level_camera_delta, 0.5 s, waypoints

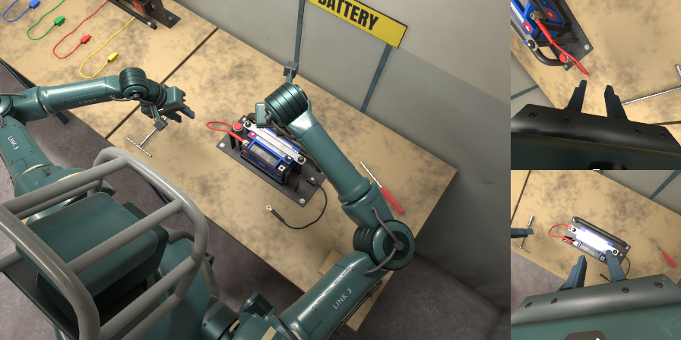R 31 777 449, -1 93 38, 100 -1 4, 36. L -235 950 570, 38 92 11, -92 39 -4, 34. Base. Camera 1861, -3 92 39, 100 4 0

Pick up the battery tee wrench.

R500500500500500500500 L420529529540551523500 B500500500
